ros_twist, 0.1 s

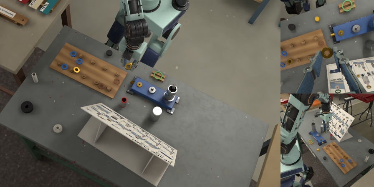R 368 183 205, 0 -2 -100, -21 98 -2, 31. Base. Camera 978 559 1495, -38 -18 -91, -64 75 12

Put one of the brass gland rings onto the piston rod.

twist: {linear: {x: -0.071, y: 0.200, z: 0.059}, angular: {x: 0.00, y: 0.00, z: 0.00}}
gripper: {position: 0.022}
cmd_vel: {linear: {x: 0.000, y: 0.000}, angular: {z: 0.00}}
